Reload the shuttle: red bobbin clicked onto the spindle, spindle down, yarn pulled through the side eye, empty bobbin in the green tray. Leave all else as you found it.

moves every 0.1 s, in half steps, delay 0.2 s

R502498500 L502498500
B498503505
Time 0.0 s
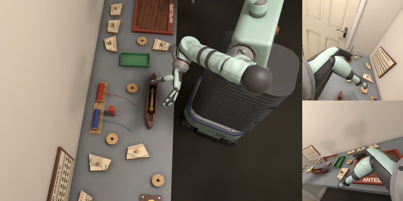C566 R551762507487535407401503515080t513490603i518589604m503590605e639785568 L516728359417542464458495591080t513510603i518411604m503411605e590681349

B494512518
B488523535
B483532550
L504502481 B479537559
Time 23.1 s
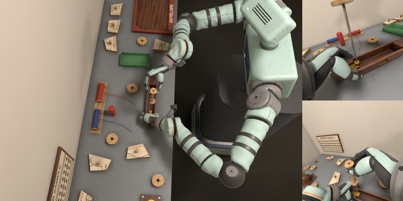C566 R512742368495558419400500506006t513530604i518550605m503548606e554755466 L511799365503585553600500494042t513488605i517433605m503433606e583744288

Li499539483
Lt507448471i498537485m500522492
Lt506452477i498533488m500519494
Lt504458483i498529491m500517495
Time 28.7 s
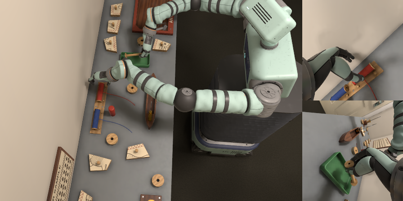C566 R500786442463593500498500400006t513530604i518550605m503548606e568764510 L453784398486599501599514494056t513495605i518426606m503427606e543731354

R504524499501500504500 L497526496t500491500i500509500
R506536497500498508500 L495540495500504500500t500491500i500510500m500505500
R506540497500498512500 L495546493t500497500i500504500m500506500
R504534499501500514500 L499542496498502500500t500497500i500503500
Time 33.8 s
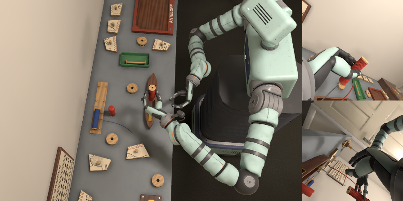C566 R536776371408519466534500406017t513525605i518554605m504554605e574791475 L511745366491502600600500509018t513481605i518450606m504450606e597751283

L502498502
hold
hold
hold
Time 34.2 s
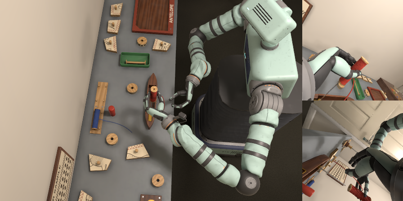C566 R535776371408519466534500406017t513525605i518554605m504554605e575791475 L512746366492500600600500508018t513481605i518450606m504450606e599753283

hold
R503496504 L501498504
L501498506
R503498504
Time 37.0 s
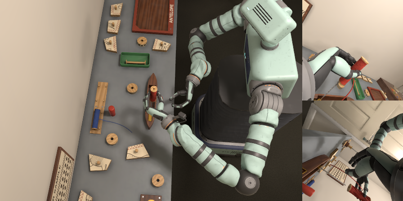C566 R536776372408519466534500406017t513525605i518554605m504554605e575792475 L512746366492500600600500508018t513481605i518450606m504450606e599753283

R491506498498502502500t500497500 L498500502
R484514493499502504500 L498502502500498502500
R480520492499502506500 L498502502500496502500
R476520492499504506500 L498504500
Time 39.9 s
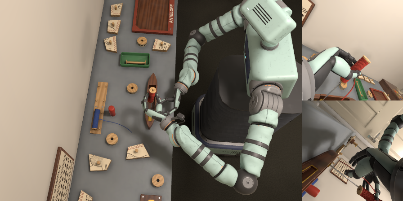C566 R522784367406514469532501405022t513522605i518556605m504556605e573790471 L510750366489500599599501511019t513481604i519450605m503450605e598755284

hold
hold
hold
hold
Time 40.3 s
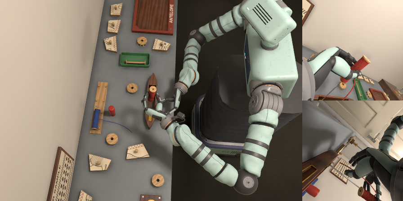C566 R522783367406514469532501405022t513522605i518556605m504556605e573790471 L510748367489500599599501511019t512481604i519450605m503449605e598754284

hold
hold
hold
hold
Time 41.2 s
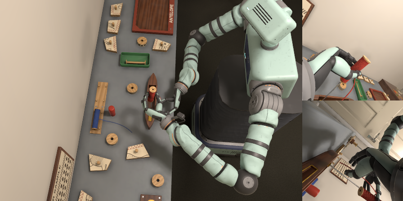C566 R522783367406514469532501405022t513522605i518556605m504556605e573790471 L510749366489500599599501511019t512481604i519450605m503449605e598755284

R504496499 L504500497499500496500
R504496499498500498500 L504502499502500498500
L502504502
R502498502 L502506502
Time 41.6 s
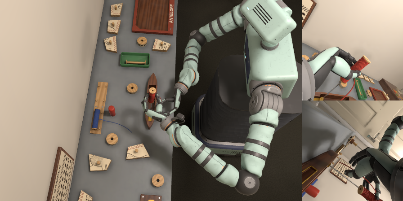C566 R522784366406514469532500405022t513522605i518556605m504556605e574791471 L510749365489500599599497511019t512481604i519450605m503449605e598753283

R502498502498500500500 L502506502
L503508504
L503506504
L502504502
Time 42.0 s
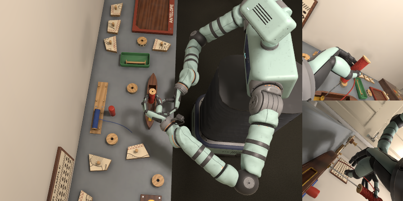C566 R522784366406514469532499405022t513522605i518556605m504556605e574791471 L510751365489500599599497511019t512481604i519450605m503449605e599755283

hold
hold
hold
hold
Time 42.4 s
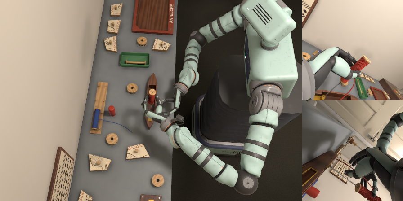C566 R522784366406514469532499405022t513522605i518556605m504556605e574791471 L510753365489500599599497511019t512481604i519450605m503449605e599757284

Lt501491499i499505499
hold
hold
hold
hold
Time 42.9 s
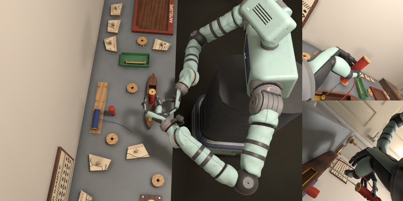C566 R522784366406514469532499405022t513522605i518556605m504556605e574791471 L510753365489500599599497511019t513481605i518450606m503450605e599757284

R502496502t500504500i500498500m500498500
Rt500506500i500496500m500495500 Lt500492499m501503499
R502494502 Lt500493499
R502494502502500500500t500505500i500496500m500495500 Li499504499
Rt500505500i500496500m500495500
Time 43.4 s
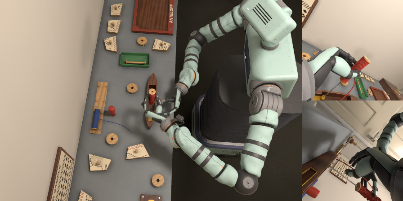C566 R522784366406514469532499405017t513525605i518555605m504554605e574791471 L510753365489500599599497511019t513481605i518450606m503449606e599757284

Rt500505500i500496500m500495500
Rt500505500i500496500m500495500 Lt500493499
Rt500505500i500495500m500495500
Rt499505500i500495500m500495500
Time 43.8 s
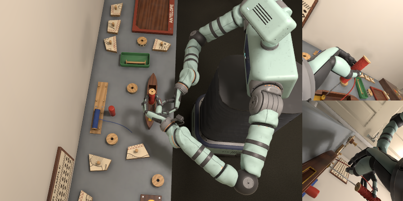C566 R522783366406515469532499405005t513531605i518550605m504548605e574791471 L510753365489500599599497511019t513481605i517450606m504449606e599757284

R503496504i500495500 L502498502m500502499
R503494507500500498500t500506500i500495500m500495500 L502506502
R504492511499500494500i500494499m500495500 L502518502
R504488520500502488500i500494498 L502534502
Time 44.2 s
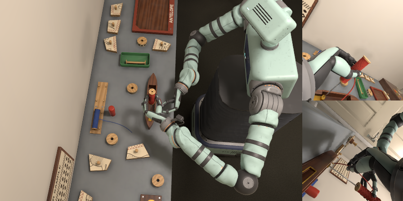C566 R522783366406515469532499405000t513535605i518545606m504543605e574791471 L510753365489500599599497511019t513482605i517450606m503449606e599757284

R505484526499502482500t500508498i499494498m500497499 L502550502
R504484530497500476500t500509497i499494498m500497498 L502558502
R500486531499500472500 L503560504
R496490529499502465500i499493498 L503558504e510550522
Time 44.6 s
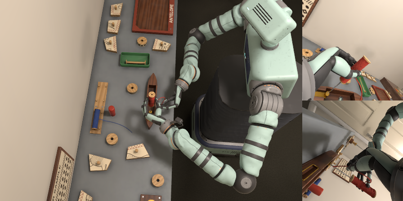C566 R523782370408523469531496405000t513535606i519543606m504539606e573790474 L510761365489500599599497511019t513481605i517450606m503449606e600765286

R489496529498502458500 L502554502e509544523
R483502530499502453500 L504542501e508538521
R481502528499502451500 L502528502e505528517
R480502522498502449500 L502516502498500498500e502518512
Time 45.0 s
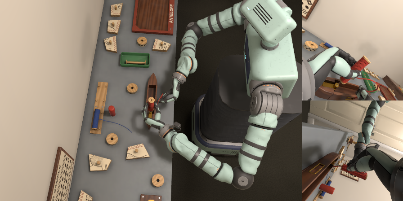C566 R522781376417546469527486405000t513536605i518543606m503538605e568784479 L510774366489500599599497511019t513481605i517450606m503449606e603777291

R475502519498502449500 L502508502e499510506
R472502512498502449500 L502502502e497504505
R469502506496502450500 Le496502503
R468502502497502452500
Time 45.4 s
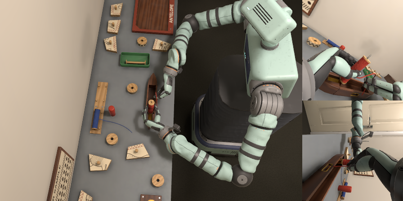C566 R517784382440574470518476405000t513536605i518543606m503538605e562774483 L510780366489500599599496511019t513481605i517450606m503449606e605782293

R472502501497502456500
R480500500497502466500
R488500500498502478500
hold
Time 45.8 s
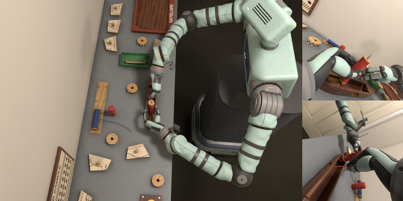C566 R511785382470590469506469405000t513536605i518543606m503538605e558766479 L510780366489501599599496511019t512481605i517450606m503449606e605782293

R502496502500500498500
hold
hold
Lt501488497i500507497m500504499
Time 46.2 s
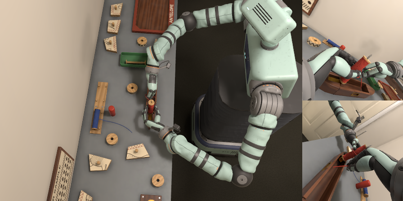C566 R509786382479592468502468405000t513536605i518543606m503538605e557765477 L510780366489501599599496511019t512481605i517450606m503449606e605782293

Lt503471489i499518491m500510496
L502500502t506455475i498529482m501516492
L502504502t509449464i499536475m501520489
L502508502
L500512502t508449464i498536475m499521488
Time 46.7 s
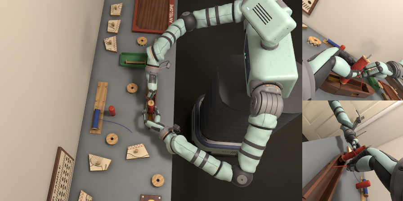C566 R509786382479592468502468405000t513536605i518543606m503538605e557765477 L510780366489501599599496511016t512479604i516451605m505450606e605782294

R500498502 L500516502500500500500
L500520502
L500522500
L500520500t505449463
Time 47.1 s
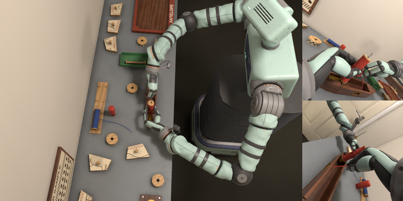C566 R510786382479592468503468405000t513536605i518543606m503538605e557765477 L511782366489500599599497511015t516478604i518451605m505450606e605784295

Lt505448461i496539473m500524487
hold
hold
hold
Lt504446461i495540473m501525486
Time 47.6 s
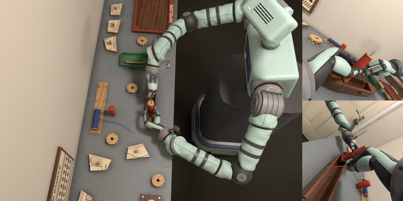C566 R510786382479592468502468405000t513536605i518543606m503538605e557765477 L510783366489500599599497511015t519479604i519451606m504451606e606786297

hold
Lt503448463i495538475m501522487
R495500497497500496500 L502506502t502454475i497529484m501515491
R489506494493500493500 L502502502t496481494i499504496m500497497
R489512494488500492500 L502500502500500500500t494505500i500486499m500485499
R491514496488500492500 L502496500498500502500t492508500i500483499m497484499
R498516498493502493500 L503496493496502503500t492511500i499484499m497486500
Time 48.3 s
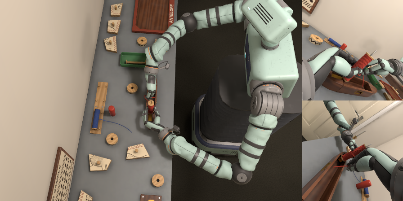C566 R508787381481592466502465406000t513536605i518543606m503538605e557766475 L510784365489500599599497511017t520479605i518450606m507450606e606786296

R504514499497502493500 L504496487495504507500t493508499i499492500m498495500
R507508503498502488500 L506494478490508512500t495505499i499499500e501506506
R509504502497502486500 L510492476485512519500t499501500m500501500e497504505
R511504504500502490500 L512490479481518526500t502498500e491506508
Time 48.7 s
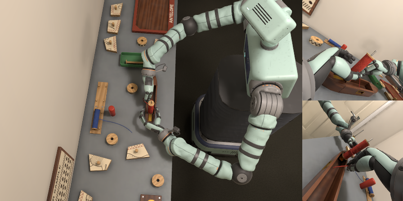C566 R507791380487591460499460408000t513536605i518543606m503538605e559769473 L511784364490502600600500510043t512488604i518433605m503433605e607787297

R511504504501502494500 L513492485476522531500
R511502504500496500500 L515490493472522534500t502497500
R513504504499490504500 L518488499470524536500
R515504501500488508500 L520486498470526536500
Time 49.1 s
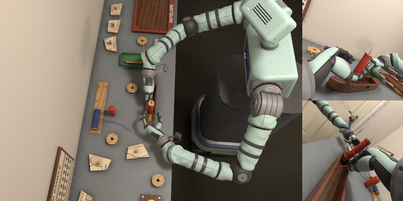C566 R509792380493591460494460409000t512536605i518543606m503538605e559770473 L513783359501515599598519496042t512489604i517434605m503434605e606788298

R513504502500488508500 L520488498470526536500
R511508504500490500500 L520488498470524536500
R509512504502492489500 L520488498470524536500
R507512505501494485500 L519492502470526536500
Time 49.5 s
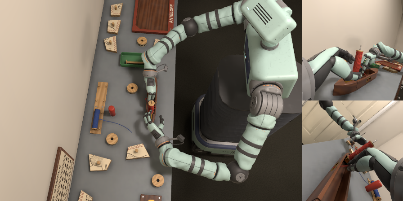C566 R511793380492591459503459409000t513536605i518543606m503538605e560771473 L517782358512539591586542471040t513487604i517434605m503434605e602786298

R507506505499498486500 L520496508470526536500
R507504507500506482500 L519498515471526538500
R505502507502510477500 L518500519471526538500
R503502507499510474500 L518504519470524536500
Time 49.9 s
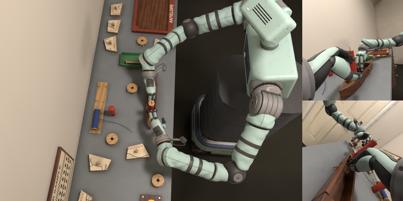C566 R513796381502591459504459409000t513536605i518543606m503538605e560772471 L521782357513562577563555445040t513487604i517434605m503434605e599783297

R501502506499510472500 L518506521470524536500
R501502504500508478500 L518506521470524536500
R502498502499506484500 L518506521470526536500
R502498502500504492500 L519506523470526536500
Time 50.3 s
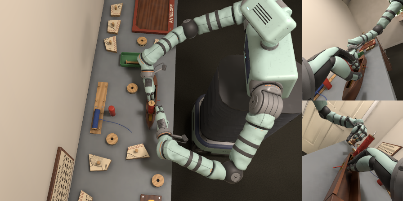C566 R513798382517589458488460409000t512536605i518543606m503538605e560772471 L525784361505580559534554423040t513487604i517434605m503434605e595781297

L518508527470524536500
R503496504500500500500 L515514534470524536500
L508518541472524536500
L503520548474522532500
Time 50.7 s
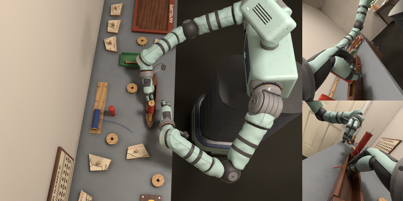C566 R513798382522588458483461410000t512536605i518543606m503538605e560771470 L527786364492590542507543410040t513487604i517434605m503434605e592780297

L502520551477520529500
L502516540482514524500
L501508526489510514500
L503502514495506507500
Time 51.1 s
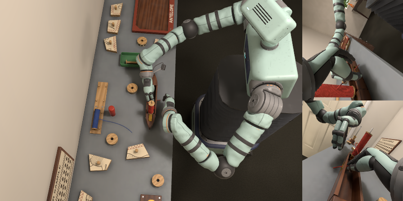C566 R513798382523588458483461410000t512536605i518543606m503538605e560771471 L528792374472593525480520404040t513487604i517434605m503434605e587782302

hold
hold
hold
hold
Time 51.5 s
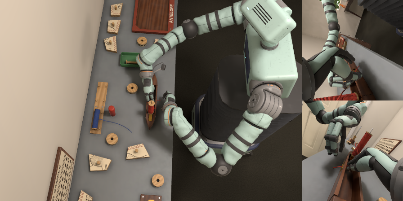C566 R513798382523588458483461410000t512536605i518543606m503538605e560771471 L528793378466592522474513404040t513487604i517434605m503434605e585783304

L498506511502502508500t500496500i500505500m500505500
L494514520505508515500
L491518526508510519500t500496500i500505500m500505500
L489522529510510520500t500496500i500505500m500505500
L490520520507508515500i500505500m500505500
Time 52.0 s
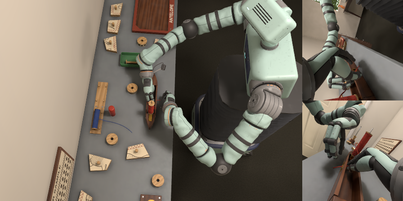C566 R513798382523588458483461410000t512536605i518543606m503538605e560771471 L527795380462589525470513405034t513484604i517438605m503438605e586786306

L490514512t500497500i500505500m500505500
L493510507t500497500i500505500m500505500
L495506505t500497500i500505500m500505500e497510515
L497502505t500496500i500505500m500505500
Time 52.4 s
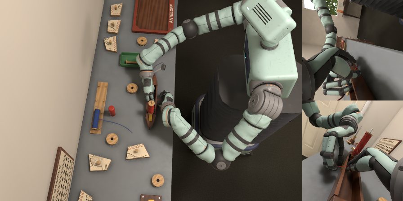C566 R513798382523588458483461410000t512536605i518543606m503538605e560771471 L524800384455583531464515408025t513481604i517443605m503443605e588792312

Lt500496500i500506500m500505500
L502498502t500496500i500506500m500505500
Lt500496500i500506500m500505500
Lt500496500i500506500m500505500
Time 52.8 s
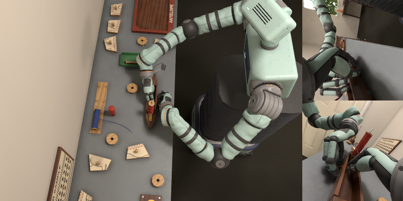C566 R513798382523588458483461410000t512536605i518543606m503538605e560771471 L523801385455583531464515408015t513477604i517450606m503449605e588793314

Lt500496501i500505500m500505500
Lt500496500m500504500
Lt500495500m500500499
Lt500494500i500505499
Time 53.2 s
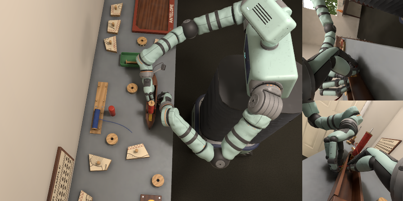C566 R513798382523588458483461410000t512536605i518543606m503538605e560771471 L523801385455583531464515408004t512473605i517456606m503455606e588793313

Lt500494500m500498500
Ri499494498 Lt500494500
R504492499499500506500t500504499i499498499m500502500 Lt501492499
R504488499500500512500t500496500i499504500m500509501 Lt501493498m500501500
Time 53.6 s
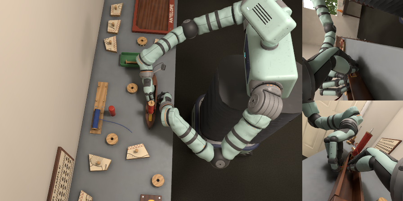C566 R513798382523588458483461410000t512536605i518543606m503538605e560771471 L523801385455584531464515408000t512469605i518459605m503456605e588793313

R504482499501500518500t500491499i500509500m500513500 Lt502491497i500504498m500502499
R506474497501500524500t501491499i500512500m500512500
R510470498502500530500t501493499i500509499m500507500
R513466502503500534500i500504499
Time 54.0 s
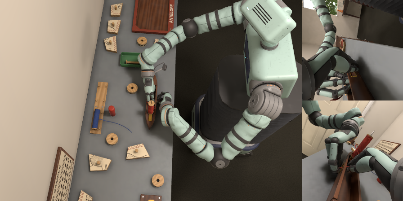C566 R513796382515590458486460409001t512532605i518545606m503546605e560771472 L523801385455583531464515408000t512467605i518460605m503456605e588793313

R517456503507500533500t500499500i500501500
R515446503512500530500
R511434504524502520500
R507426503534506510500
